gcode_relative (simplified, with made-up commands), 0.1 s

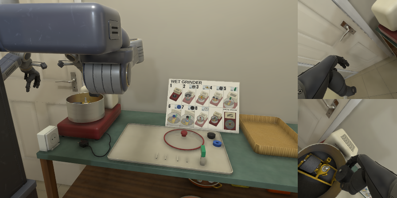R 576 78 245, 1 -21 -98, 100 7 -1, 50, tips 14 15 125, 24 80 125, 6 80 125, -10 43 56, -22 42 51. L 563 446 238, -5 27 -96, -98 -21 0, 67, tips 15 -6 125, 24 -88 126, 7 -88 126, -10 -40 66, -21 -39 60. Base. Camera -369 -390 542, 93 16 -32, 17 -98 1

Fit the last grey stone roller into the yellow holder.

T1 G91 G1 X0.4 Y2.5 Z-11.5 A0.0 B0.0 C1.7 S35.7
T2 G91 G1 X0.0 Y0.0 Z0.0 A0.0 B0.0 C0.0 S67.8
